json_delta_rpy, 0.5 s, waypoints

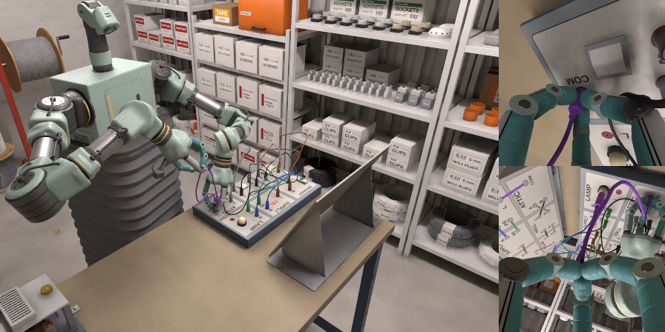R 461 -97 307, 38 52 -76, -81 59 0, 0, tips 0 -8 134, 7 4 133, -6 4 134. L 398 41 59, -4 -32 -95, 7 95 -32, 6, tips 0 7 144, 11 -7 146, -11 -7 146. Base. Camera 1012 -833 841, -41 76 -50, 88 47 -1

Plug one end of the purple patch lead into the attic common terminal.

{"right": {"position": {"x": 1.3, "y": -0.5, "z": -0.8}, "rotation": {"roll": 0.1, "pitch": 0.2, "yaw": -0.1}, "thumb": {"thumb_x": 0.0, "thumb_y": 6.4, "thumb_z": -4.3}, "index": {"index_x": -9.3, "index_y": -5.3, "index_z": -6.9}, "middle": {"middle_x": 9.6, "middle_y": -6.1, "middle_z": -7.3}}, "left": {"position": {"x": -3.0, "y": 0.9, "z": -9.5}, "rotation": {"roll": 0.9, "pitch": 0.7, "yaw": 0.0}, "grip": 0.07, "thumb": {"thumb_x": 0.0, "thumb_y": -14.2, "thumb_z": -8.9}, "index": {"index_x": -24.3, "index_y": 15.2, "index_z": -17.7}, "middle": {"middle_x": 25.3, "middle_y": 15.3, "middle_z": -17.9}}, "base": {"forward": 0.3, "left": 0.0, "turn_left": 0.0}}
